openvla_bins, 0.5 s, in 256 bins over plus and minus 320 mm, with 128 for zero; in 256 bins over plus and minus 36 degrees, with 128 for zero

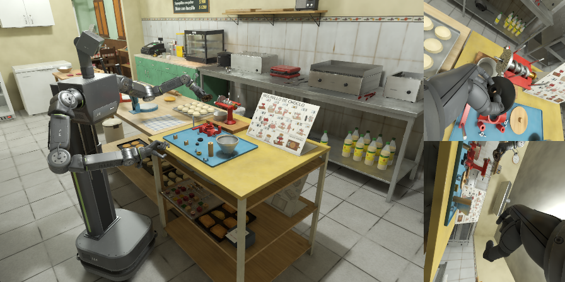R -220 52 1423, 97 23 -10, 24 -77 59, 26, tips 13 13 91, 13 66 91, 6 37 62, -8 34 55, -18 33 50. L -33 -308 1971, 58 64 -50, -45 -27 -85, 13, tips 14 -22 91, 14 -58 92, 5 -38 53, -9 -36 47, -18 -35 43. Base. Camera 765, -3 -91 -42

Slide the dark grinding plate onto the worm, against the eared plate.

128 128 128 128 128 128 84 128 128 128 128 128 128 128 128 128 128 128 128 128 128 128 129 126 154 65 97 110 0 128 128 128 128 128 128 128 128 128 128 128 128 128 128 128 128 128 128
